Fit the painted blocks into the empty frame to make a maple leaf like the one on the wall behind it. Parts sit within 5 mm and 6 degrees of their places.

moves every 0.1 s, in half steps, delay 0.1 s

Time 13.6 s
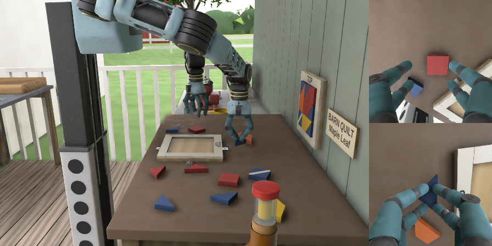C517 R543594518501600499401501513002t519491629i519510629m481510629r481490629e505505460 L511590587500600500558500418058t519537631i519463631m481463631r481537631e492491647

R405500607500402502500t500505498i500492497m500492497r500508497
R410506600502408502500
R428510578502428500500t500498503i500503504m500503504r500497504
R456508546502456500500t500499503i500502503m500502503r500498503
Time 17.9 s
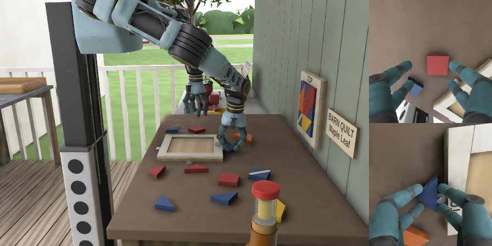C517 R539604521493599513402490519021t518481631i519518631m481518631r481481631e501513461 L511590587500600500558500418058t519537631i519463631m481463631r481537631e492491647

R498500498t500505500i500494500m500494500r500504500
Rt500501500i500497499m500497499r500502500
Rt500504498i500491496m500491496r500508497
hold
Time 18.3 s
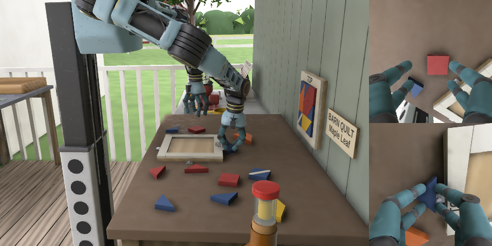C517 R539604521493599513402490519014t518485631i519515632m481515632r481484631e501513461 L511590587500600500558500418058t519537631i519463631m481463631r481537631e492491647

Rt500506498i500490496m500490496r500508497
Rr500507498
Rt500505499i500493498m500493498r500508498
Rt500506498i500492497m500492497r500510497
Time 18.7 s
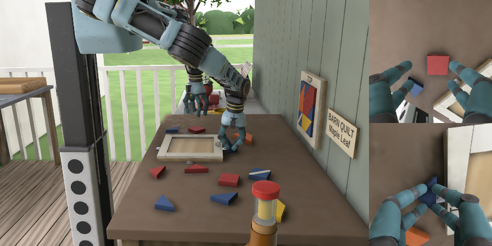C517 R539604521493599513402490519006t519487630i519510629m481510629r481487630e501513461 L511590587500600500558500418058t519537631i519463631m481463631r481537631e492491647

Rt500507498i500490497m500491497r500511496
Rt500507497i500489496m500489496r500512495
Rt500508497i500488495m500488495r500513495
Rt499509496i500487494m500487494r500514494
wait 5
R496502498
R496498498
R496484498494500497500
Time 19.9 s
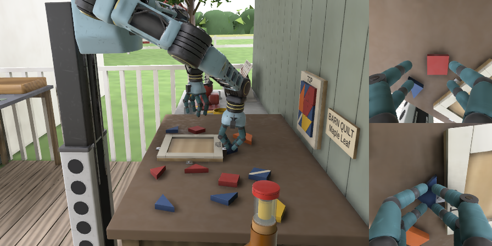C517 R539604521493599513402490519005t520488630i519510630m481509630r481487631e501513461 L511590587500600500558500418058t519537631i519463631m481463631r481537631e492491647

R496466500485498491500
R493450507481492488500
R483446517481480488500
R471456535485462489500
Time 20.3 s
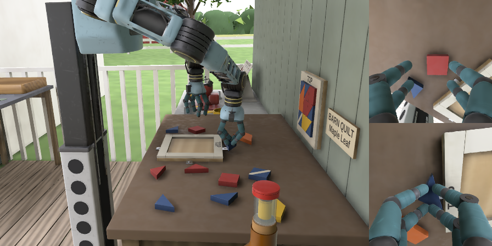C517 R538599522497600505402496517005t519490629i519510630m481503627r481491629e503510461 L511590587500600500558500418058t519537631i519463631m481463631r481537631e492491647

R458474550492444495500
R447488565496428498500
R438496574500416500500
R436504576500414500500
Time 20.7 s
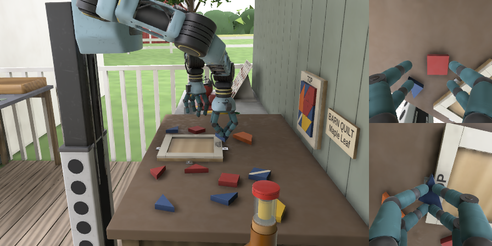C517 R532594530500600500401500485005t519490629i519510630m481503627r481491629e505506465 L511590587500600500558500418058t519537631i519463631m481463631r481537631e492491647

R440512569500418500500
R451518556500434500500
R463520541502452500500
R476516524502470500500
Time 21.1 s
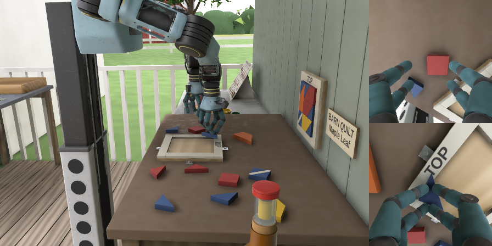C517 R523596542500600499418500443004t519490629i519510630m481503627r481491629e505507474 L511590587500600500558500418058t519537631i519463631m481463631r481537631e492491647

R487510511
hold
hold
hold
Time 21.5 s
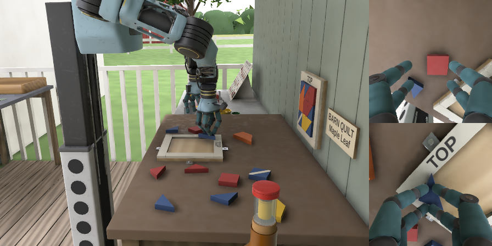C517 R521598544500600500423500436004t519490629i519510630m481503627r481491629e504509477 L511590587500600500558500418058t519537631i519463631m481463631r481537631e492491647

R498498498500502500500
R498498498500508500500
R500500498500516500500
R500500498500520500500
R500500498500520500500
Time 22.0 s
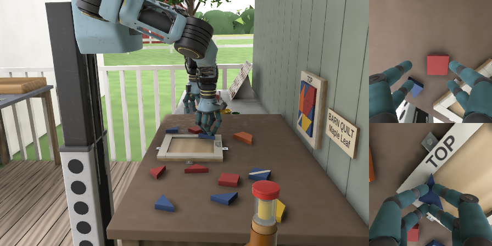C517 R521598544500600500421500439004t519490629i519510630m481503627r481491629e504509477 L511590587500600500558500418058t519537631i519463631m481463631r481537631e492491647

R500500500500520500500
R500500500500520500500
R498500500500520500500
R498500498500520500500
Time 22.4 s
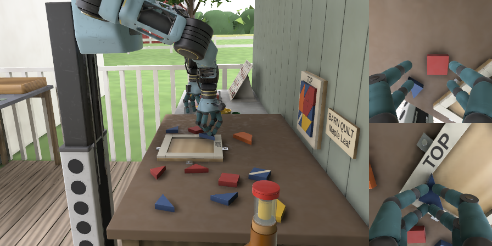C517 R521599544500600500414500448004t519490629i519510630m481503627r481490629e504509478 L511590587500600500558500418058t519537631i519463631m481463631r481537631e492491647

R498500498500522500500
R500502498500520500500
R498504498
R498506498
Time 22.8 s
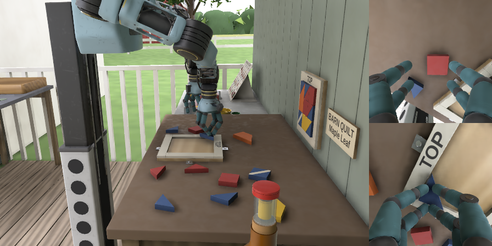C517 R521599544500600500409500459004t519490629i519510630m481503627r481490629e504510478 L511590587500600500558500418058t519537631i519463631m481463631r481537631e492491647

R498506498
R498508500
R500508500
R502508502
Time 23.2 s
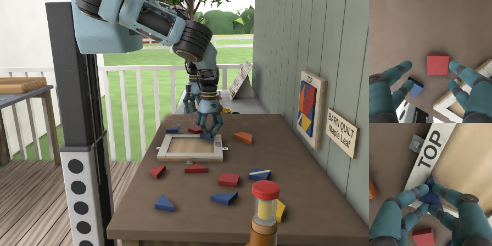C517 R521600545500600500408499461004t519490629i519510630m481503627r481490629e503511478 L511590587500600500558500418058t519537631i519463631m481463631r481537631e492491647

R502506500
R500506500
hold
hold
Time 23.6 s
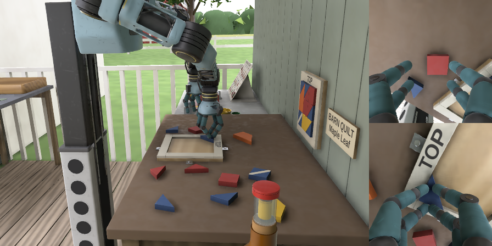C517 R522601545499600500408499461004t519490629i519511630m481503627r481491629e503512479 L511590587500600500558500418058t519537631i519463631m481463631r481537631e492491647

hold
R498498498
hold
hold
hold
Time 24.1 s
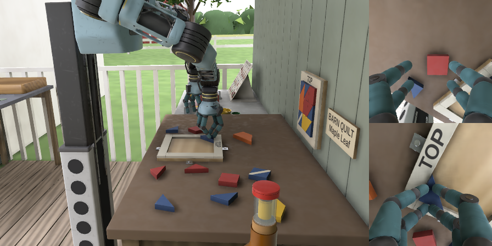C517 R522601545499600500408499461004t519490629i519511630m481503627r481491629e503512479 L511590587500600500558500418058t519537631i519463631m481463631r481537631e492491647

R498500498t500506498m500495498
Rt500502499i500492496m500501500r500505498
R498500500t500493501i500503500m500512503r500494501
Rt500488502i500511501m500519504r500487502
Rt500488502i500513501m500517503r500486502
Rm500515502r500490501
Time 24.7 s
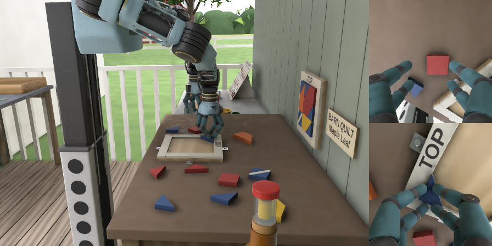C517 R522601545500600500408500461012t519485630i519513630m481510629r481486630e503512479 L511590587500600500558500418058t519537631i519463631m481463631r481537631e492491647

Ri500505500m500513502r500496500
Rm500512502
Rm500510502
Rm500507502
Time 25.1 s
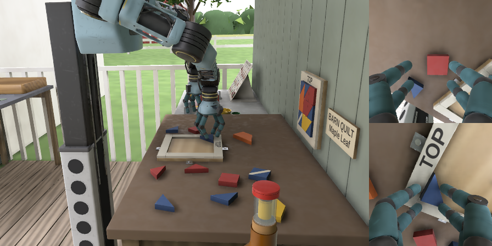C517 R522601545499600500408499461029t519477631i519523631m481523630r481477631e503512479 L511590587500600500558500418058t519537631i519463631m481463631r481537631e492491647

R498498498
R498486498m500497500
R497476494m500494499
R492468481 L497504492
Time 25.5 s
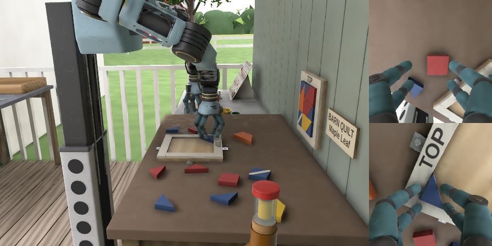C517 R522601545500600500408500461029t519477631i519523631m481529632r481478631e503511479 L511590587500600500558500418058t519537631i519463631m481463631r481537631e492491647

R487468461 L497512484
R476476432 L496524474
R466488403m500499500 L495530468
R457496377500498500500 L497530470
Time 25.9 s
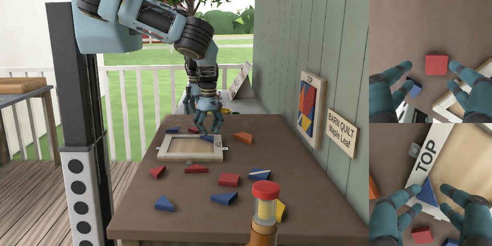C517 R520596540500600500408500461029t519477631i519523631m481524631r481477631e505508472 L510592586500600500558500418058t519537631i519463631m481463631r481537631e494493645

R450498362 L498522476
R447498354 L497512486
R445500352
R445500352e447466376
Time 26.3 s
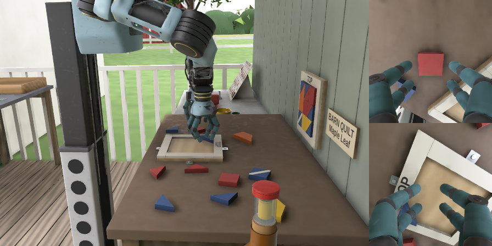C517 R513596519501600501408501461029t519477631i519523631m481523631r481477631e502505452 L511596582500600501558501418058t519537631i519463631m481463631r481537631e497496641

R445502352498498502500e438462381 L498500498
R447500350e426458386
R447500350e402470386
R447500352500498500500e382476392
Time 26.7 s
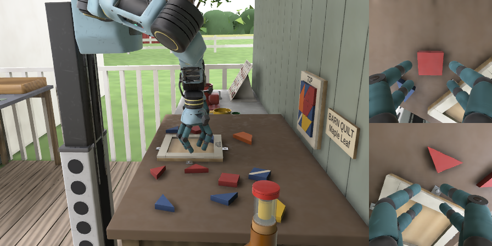C517 R504596494500600500408501460029t519477631i519523631m481523631r481477631e492499431 L510597581500600500558500418058t519537631i519463631m481463631r481537631e497496641

R445502352e363480399
R445502352e356476416
R447500352498498500500e352474432
R447500352
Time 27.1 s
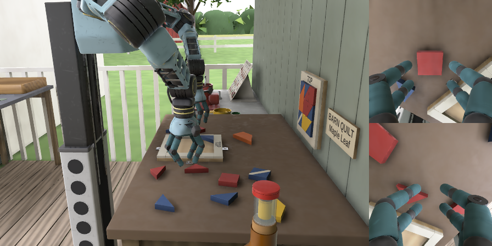C517 R496596469501600501409501459029t519477631i519523631m481523631r481477631e470495413 L510596581500600500558500418058t519537631i519463631m481463631r481537631e497496641

R447500354
R450504366498498500500
R456510379
R466514407
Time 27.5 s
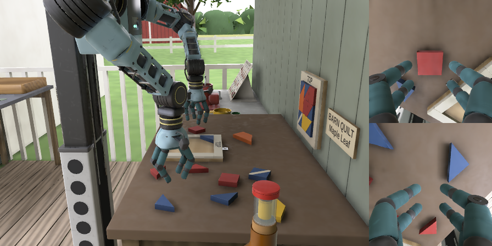C517 R488596445500600501409501458029t519477631i519523631m481523631r481477631e447489406 L510596581500600500558500418058t519537631i519463631m481463631r481537631e497496641

R476518434
R487514463
hold
hold
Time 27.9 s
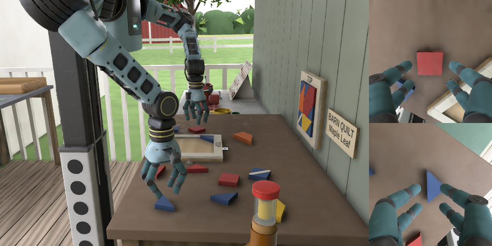C517 R483599432500600501409501458029t519477631i519523631m481523631r481477631e439487406 L510596581500600500558500418058t519537631i519463631m481463631r481537631e497496641

hold
hold
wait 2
R498500504 L498500504
hold
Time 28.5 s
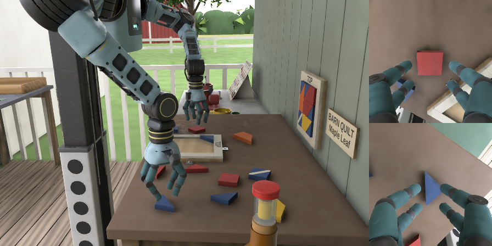C517 R483599431500600500409500458029t519477631i519523631m481523631r481477631e439487406 L510596581500600500558500418058t519537631i519463631m481463631r481537631e497496641

hold
hold
hold
R498510500
R496520500
